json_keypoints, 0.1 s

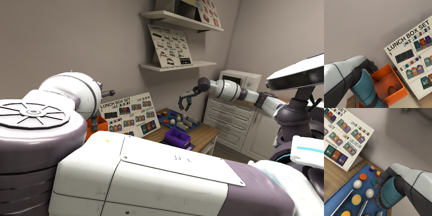R 751 -391 153, -1 0 -100, 100 5 -1, 17, tips 22 39 153, 34 77 154, 9 77 154. L 877 306 222, 1 -1 -100, -100 2 -1, 94, tips 21 -1 153, 33 -115 155, 9 -115 154. Base. Camera 178 552 628, 60 -69 -41, -73 -68 7
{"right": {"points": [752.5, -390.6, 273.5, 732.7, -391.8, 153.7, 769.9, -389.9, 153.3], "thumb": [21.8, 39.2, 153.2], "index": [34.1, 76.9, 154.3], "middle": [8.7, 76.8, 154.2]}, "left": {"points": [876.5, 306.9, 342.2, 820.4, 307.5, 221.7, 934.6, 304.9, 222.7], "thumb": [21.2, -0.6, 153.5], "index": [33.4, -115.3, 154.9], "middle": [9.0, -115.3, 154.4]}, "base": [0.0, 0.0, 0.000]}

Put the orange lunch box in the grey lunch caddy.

{"right": {"points": [752.4, -390.6, 273.4, 732.6, -391.8, 153.6, 769.9, -389.9, 153.2], "thumb": [21.7, 39.5, 152.9], "index": [33.3, 77.1, 154.7], "middle": [8.7, 76.9, 154.2]}, "left": {"points": [825.1, 301.9, 376.2, 775.2, 304.7, 256.4, 874.2, 297.7, 256.1], "thumb": [21.6, -24.5, 153.7], "index": [32.5, -103.1, 155.8], "middle": [8.9, -101.9, 153.5]}}
